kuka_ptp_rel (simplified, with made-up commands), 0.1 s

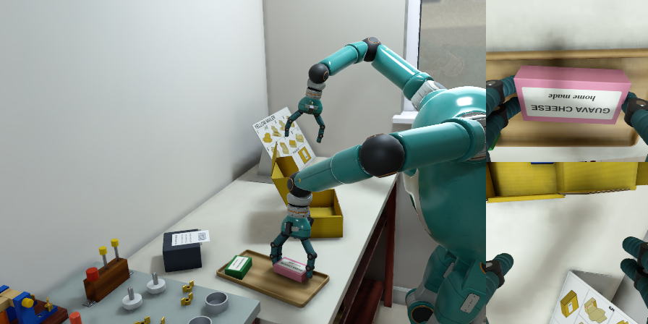R joints 135 73 -112 110 106 -66 51, 489 -210 276, 26 2 -97, 96 10 26, 106, tips 0 -62 146, 12 61 147, -12 61 147. L joints 92 67 -99 100 79 -66 25, 500 309 34, 12 18 -98, -85 53 -1, 91, tips 0 58 146, 12 -50 147, -12 -50 147. Torso joints 467. Base. Camera 394 1382 693, 20 -93 -30, -98 -18 -7

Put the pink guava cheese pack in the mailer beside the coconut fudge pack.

R: PTP_REL {A1 -0.04, A2 -0.03, A3 0.00, A4 -0.07, A5 0.01, A6 0.01, A7 -0.05}
R: GRIP(106.0)
L: PTP_REL {A1 0.75, A2 0.59, A3 0.51, A4 0.45, A5 0.75, A6 -0.97, A7 -0.40}
L: GRIP(76.2)
